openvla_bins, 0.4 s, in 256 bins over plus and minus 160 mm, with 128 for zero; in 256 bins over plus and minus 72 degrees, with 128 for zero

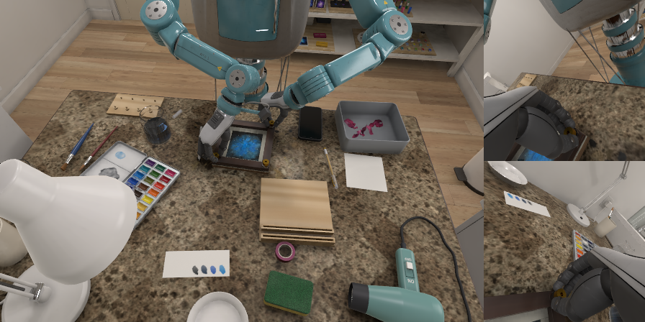R -70 -17 798, 0 61 80, -79 49 -37, 9, tips 14 35 123, 24 57 125, 6 59 125. L 93 -118 873, 0 60 80, 85 42 -32, 8, tips 16 -36 124, 24 -59 125, 6 -58 125. Base. Camera 672, 0 -60 -80

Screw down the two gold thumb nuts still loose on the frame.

128 128 128 128 128 128 46 127 115 131 129 136 130 128 137 130 128 128 128 128 128 128 42 129 142 132 129 119 130 128 119 131 128 128 128
